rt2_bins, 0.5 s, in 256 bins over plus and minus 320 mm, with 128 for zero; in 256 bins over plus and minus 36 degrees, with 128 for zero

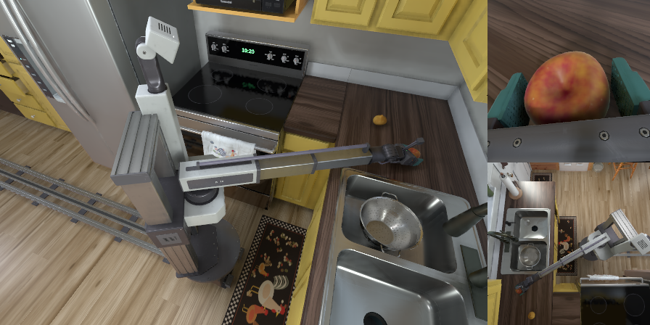R 1079 34 204, 91 15 -38, 16 -99 0, 85. Base. Camera 164 -630 1057, 9 65 -76, 99 -14 -1

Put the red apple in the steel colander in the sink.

0 128 128 128 128 128 128 41 128 128 128
